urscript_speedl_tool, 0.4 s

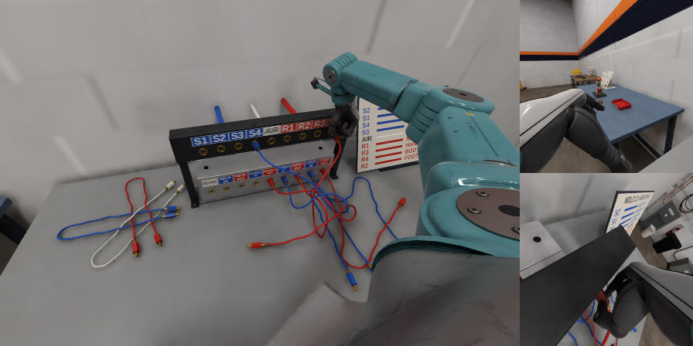R 253 400 605, -23 95 -22, 90 29 32, 4, tips 19 33 107, 18 59 110, 6 45 63. L -588 384 -141, -30 70 65, 95 25 16, 72, tips 15 12 123, 16 -106 124, 6 -44 74. Base. Head -42 42. Camera 1449, 0 67 74, 100 0 0

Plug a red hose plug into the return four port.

speedl(in_tool([0.006, 0.006, -0.002, 0.00, -0.10, 0.00]), a=5) # right
rq_move(255) # right
set_thumb([0.000, 0.000, 0.000]) # right
set_index([0.000, 0.000, 0.000]) # right
set_middle([0.000, 0.000, 0.000]) # right
speedl(in_tool([0.000, 0.000, 0.000, 0.00, 0.00, 0.00]), a=5) # left
rq_move(64) # left
set_thumb([0.000, 0.000, 0.000]) # left
set_index([0.000, 0.000, 0.000]) # left
set_middle([0.000, 0.000, 0.000]) # left
set_base([0.000, 0.000, 0.000])
set_head([0.00, 0.00])
